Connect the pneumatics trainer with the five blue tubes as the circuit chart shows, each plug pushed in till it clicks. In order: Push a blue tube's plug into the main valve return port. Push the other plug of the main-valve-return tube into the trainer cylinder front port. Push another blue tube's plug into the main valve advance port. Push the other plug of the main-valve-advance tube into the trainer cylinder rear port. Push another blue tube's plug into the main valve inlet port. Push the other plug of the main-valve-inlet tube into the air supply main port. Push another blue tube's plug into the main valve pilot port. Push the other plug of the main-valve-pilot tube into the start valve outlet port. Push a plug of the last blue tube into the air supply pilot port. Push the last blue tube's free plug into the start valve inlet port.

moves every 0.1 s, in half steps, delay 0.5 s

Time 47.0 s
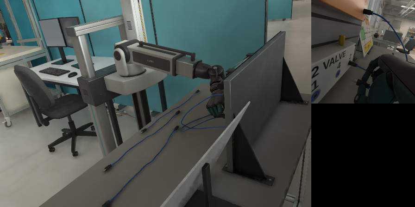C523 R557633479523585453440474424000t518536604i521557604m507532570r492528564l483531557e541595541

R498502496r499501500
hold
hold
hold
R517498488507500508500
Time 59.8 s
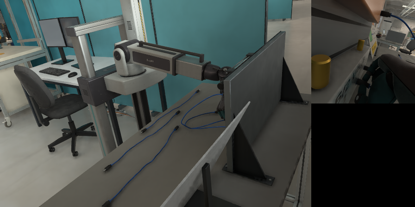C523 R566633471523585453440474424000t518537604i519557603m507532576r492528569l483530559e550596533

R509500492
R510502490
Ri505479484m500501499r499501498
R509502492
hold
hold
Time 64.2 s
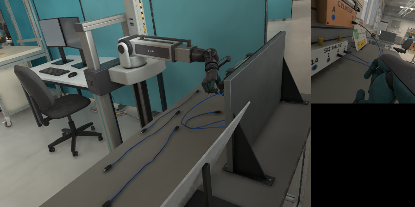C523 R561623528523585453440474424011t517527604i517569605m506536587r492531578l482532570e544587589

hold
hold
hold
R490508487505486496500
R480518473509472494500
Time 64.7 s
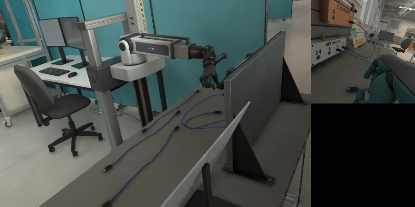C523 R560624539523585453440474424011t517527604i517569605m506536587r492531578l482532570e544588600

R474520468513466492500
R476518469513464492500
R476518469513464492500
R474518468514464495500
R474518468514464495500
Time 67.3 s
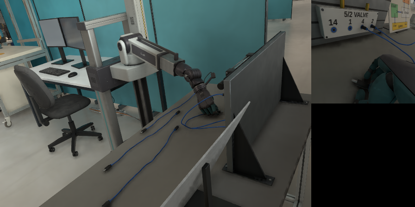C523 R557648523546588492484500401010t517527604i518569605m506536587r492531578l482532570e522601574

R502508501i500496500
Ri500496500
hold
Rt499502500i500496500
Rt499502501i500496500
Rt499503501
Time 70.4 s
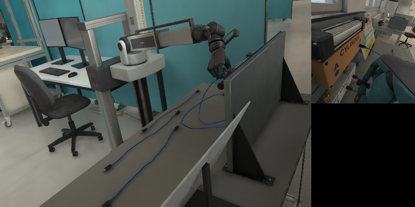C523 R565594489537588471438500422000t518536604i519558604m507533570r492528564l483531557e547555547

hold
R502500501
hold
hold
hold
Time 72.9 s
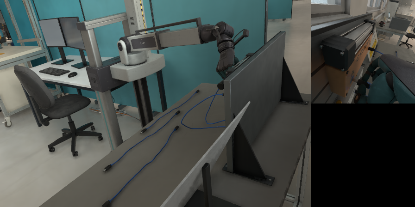C523 R570594485537588471438500422000t519536604i520558604m507533570r492529564l483531557e551555543

hold
hold
Rr500501500l501500502
hold
R504498498505498506500
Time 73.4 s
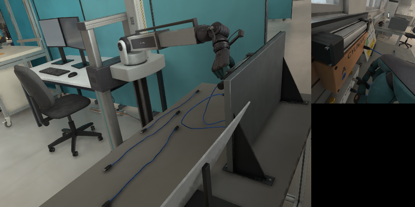C523 R568594487537588471438500422000t519536604i519559605m507533572r492529565l483531558e549555545

R510496493510496513500
R517496488512494514500
R520498483507496510500
R519498484504498505500
R514500488
R508500493
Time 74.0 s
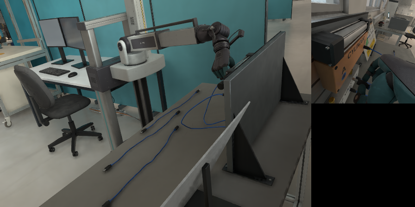C523 R568594487535590473439500421000t519536604i519559605m507533573r492530567l483531559e551553543

R504500495
Rt501503498i501495497m500500499r500500497l501500500
Rt500504497i501494496m500500498l500500499
Rt500505497i501493496r500499497
Rt501506496m500500498
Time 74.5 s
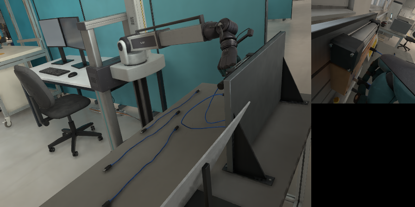C523 R572593484530593479440500420000t519536604i519559604m507533573r492530567l483531559e556552538

R500500500t501507496i501493496r500499498l501500499
R483500512
R468500523
R473500520t500505497i501495498m500500499
Rt500502498i500498499m499500500l501500501
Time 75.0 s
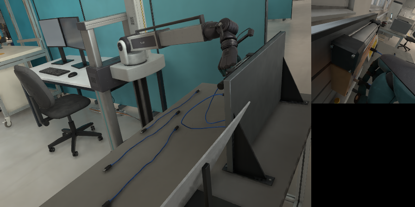C523 R572593484530593478440500420000t518536604i519558604m507533571r492529565l483531558e556552538

Rm500500502r499501500l501500502
Rl501500503
R498500499m500500503r499501501
hold
hold
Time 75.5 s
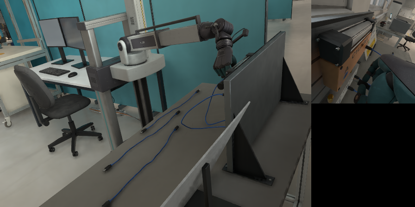C523 R568593487530593478441500420000t519536604i519558604m507533570r492529564l483531557e552552542

hold
hold
hold
hold
R514502485502498504500
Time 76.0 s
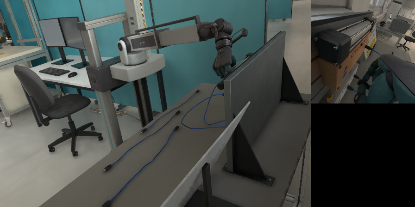C523 R568593487530593478440500420000t519537604i519559604m507532573r492530566l483530559e552552542

R526504475504496505500
R525504476
R516502485502500501500
hold
hold
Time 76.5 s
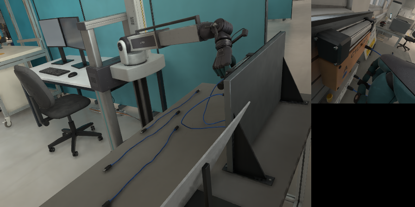C523 R568593487530593478441500420000t519537604i519559604m507532573r492530566l483530559e553552541

Rt500503498i501495498
Rt500502498i501496498
hold
hold
R502500497t500503497i501495498m500500501l501500502
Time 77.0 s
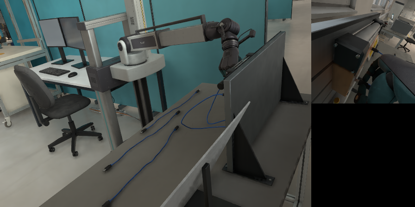C523 R572594483527594481442500419000t519537604i519559604m507532573r492530566l483530559e557552537

Rt500507496i501492496
R505500496t501511493i502488493m500500499l501500501
R506500495t501514491i503486491m500500498r500500497l501501499
R508500493t502517488i503485489m500500497
R508500493t503519486i503484488l501500499
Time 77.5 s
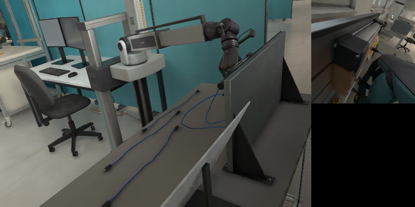C523 R572594483528594481442500419000t519537604i519559604m507532573r492530566l483530559e557552537

R508502493t504521484i504482487m500500498
R510502493t504523481i505481485r500499498l501500500
R512502491
R513502490
R514502488
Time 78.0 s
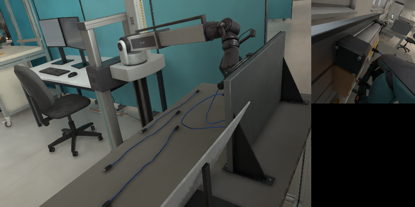C523 R573594482528594481442500419000t518537604i519557603m507532572r492530565l483531558e558552536

R515502486
R513502490
Rt504522482i505480483
hold
hold
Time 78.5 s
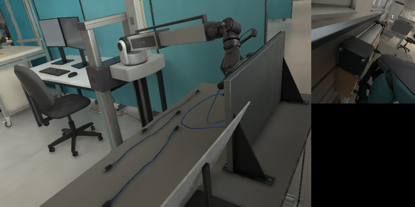C523 R574594482528594480441500419000t517537604i519557603m507532570r492529564l483531557e559552535

R502502497
R496502502
R496502502
hold
hold
hold
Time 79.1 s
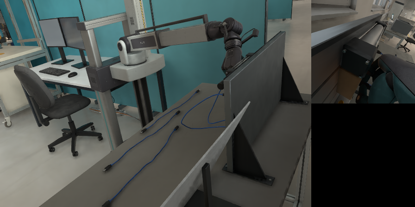C523 R575594481528594480441500419000t517538605i519557603m507532570r492529564l483531557e560552535

R500500500t502520485i504482486
R501500498t501509494i502492495l501500500
Rt500499500i500501500r500501500l499500500
Rr500500501l500500501
Rt500499500i499501500r500499500l500500501
R501502498t500499500i499501500r500499500l501500500
Rt500497500i499502501r500500499
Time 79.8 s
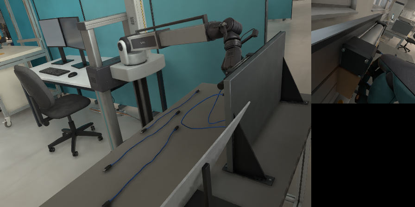C523 R574594481527594481442500419000t518537605i520557603m507532570r492529564l483531557e559551535

R500502500498500499500t500493501i499506502m500500504r500501502l500500502
R497504500493502492500t500492501i499509502m500501508r499501506l501499505
R495504504490506487500t500495500i499508501m500500509r499500505l500501509
R491502506488508483500t499499498i499503500m500502510r499502509l500501505
R494502505491506486500i500499500m500503509l500501503
R496502502494504491500m500502504r499502506l500502504
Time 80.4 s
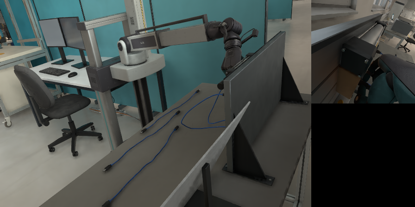C523 R574594481528594481442500419000t518534605i519560604m507532570r493528564l483531557e559552535

Ri500499500m499501503l500501506
Rm499501502
Rr500500501
Rt500502500i500497499
Rt501504500i501495499m500501501
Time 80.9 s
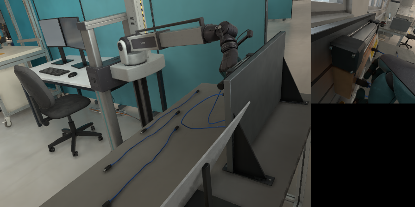C523 R573595482537589471438500422007t517528604i518567605m507535584r492531575l482531565e555555540

Rl500501501
Rt500504500i500496499
Ri500496499
Ri501496499l500500501
Rt500502500i500501500
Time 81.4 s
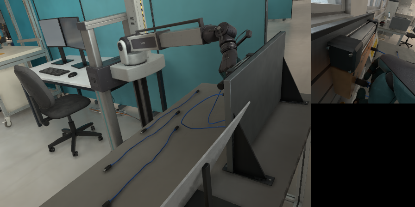C523 R573595482537588471438500422004t517530604i518564605m506536586r491531579l482532570e555555540

Rt500503500
Ri500498499
Rt501510494i502488493m500499497r500499496l501500498
Rt503518488i504480487m500498496l501499496
Rt503522484i505479483m500498496r500499496l502499496
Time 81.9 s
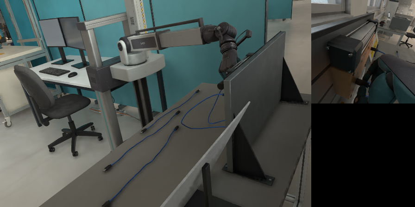C523 R573595482537588471438500422000t517535604i519561604m506536587r491531579l482532570e555555540

Ri505480485m500498496r500499496l502499496
Rt504523483i505480484m501498496r500499496l502500496
Ri505480485m501499496r500499496l501499496
Rt504523482m500499496r500499496l501499496
Rm500499496r500499496l500499496
Rt504523481m500499496r500499496
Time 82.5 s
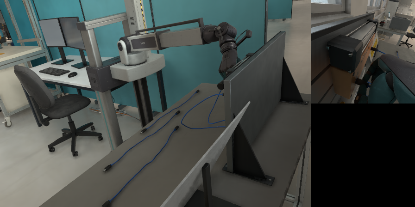C523 R573595482537588471438500422000t517537604i519558602m506534583r491530575l483531566e555555540

Rm500499496r500499496
R502502497m500499496r500500496l500501499
R504500495
R506500495m500500497r500500496l500501499
R508502493
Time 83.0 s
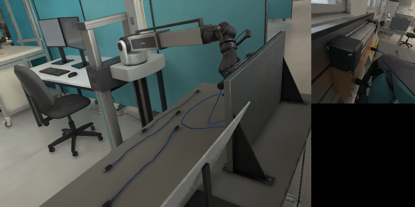C523 R573594482537588471438500422000t517537604i519557603m507532576r492528569l483530559e555555540

R509502492
R509502492
hold
hold
R502504497
R496504502
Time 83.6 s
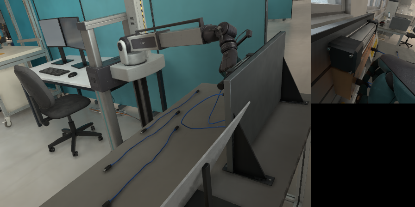C523 R574594482537588471437500422000t516538604i519557603m507532571r492528565l483531557e556555540

hold
Rt504523480i504481486m500501499r500501498
hold
hold
R500500500t502513492i502490494r500500499
R500498500t499500500i499500500m500499501r500499500
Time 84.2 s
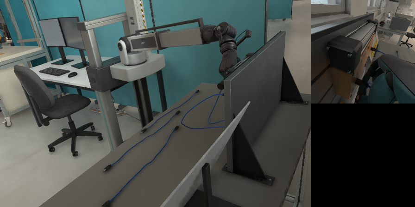C523 R573595482537588471438500422000t518537604i519557603m507532571r492528565l483531557e555555540

Rt500499500
Ri500500499
Rt500499499i500500499
Rt500499500
Rt500495500i499504500m500500501r500500501
Rt500491500i499508502m500501503r500500503l500500502
Rt500491499i498511502m500502510r499502507l500500509
Rt500496499i499506502m500502508r499502507l500500506
Ri500501501m499503509r500501505l499501509
R495488504m499503507r500501503
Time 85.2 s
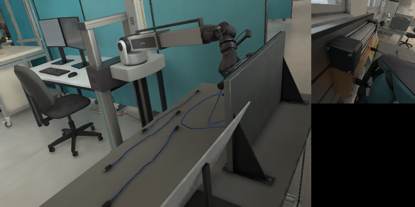C523 R573594482537588471438500422000t517535605i519560603m507532571r492528565l483531557e555555540

R489470512500502500500i500499500m500501505r500501503l500501506
R472458527500508500500m500501503r500501503
R451458548500514500500m500501502r500501503
R432472561500524500500l500501502
R421488563502532501500
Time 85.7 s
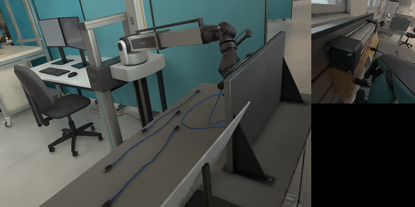C523 R573594482537588471438500422010t517527604i518569605m507535582r492530574l482531565e555554541

R419502559502538501500
R420512553502540501500
R421518546500540503500
R421526536500540503500
R422536521502540501500
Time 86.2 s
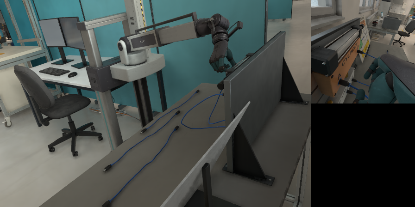C523 R561585493533588466428500431010t517527604i517569605m506536586r492531578l482532570e547548553

R423546510502540501500
R426554499502540501500
R426562492502540501500
R426564485502540501500
R428568483502540501500
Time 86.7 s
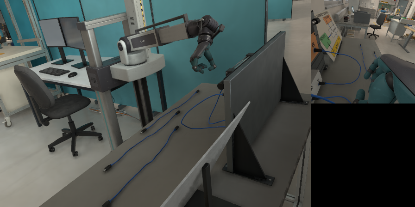C523 R540590506519588456408500460010t517527604i517569605m506536587r492531578l482532570e539552561

R428566486502540501500
R427564488500540500500
R424562491500540500500
R424560498502540501500
R423558503502538501500
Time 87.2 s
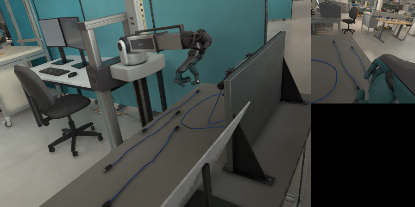C523 R520604505503588453400500494010t517527604i517569605m506536587r492531578l482532570e532566552

R422556507502538501500
R420554510502540501500
R419556512502540501500
R424552511500536500500
R437542511500530500500
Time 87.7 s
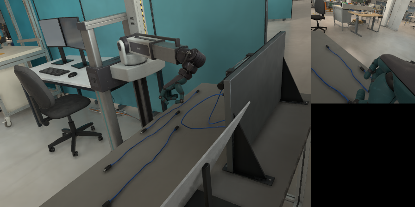C523 R499621503486588455405500530010t517527604i517569605m506536587r492531578l482532571e521580542

R457528508500522500500
R480514503
hold
hold
hold
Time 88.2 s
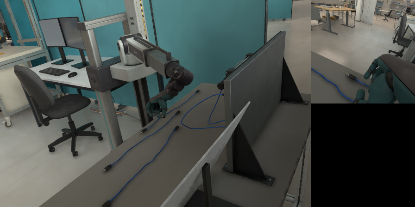C523 R478635507472588462420500560010t517527604i517569605m506536587r492531578l482532571e507591534

hold
R487514490500502500500
R470528483500504500500
R469536482
R476536485502502501500
R486534489
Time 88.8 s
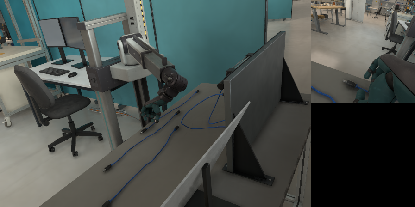C523 R474638507469588464424500565010t517527604i517569605m506536587r492531578l482532571e505593533

R490526493
R497516498
hold
hold
R501506498501490498500t500503500i500497500
